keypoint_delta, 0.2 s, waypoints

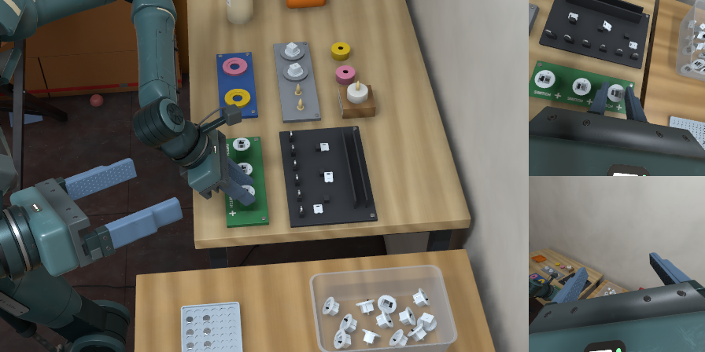R -139 666 578, 86 7 51, 50 -37 -78, 110. L -62 1097 950, 59 81 5, 9 0 -100, 29. Base. Camera 1946, -2 75 67, 100 3 0

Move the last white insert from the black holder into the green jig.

L500509500499500506500500494 B500500500
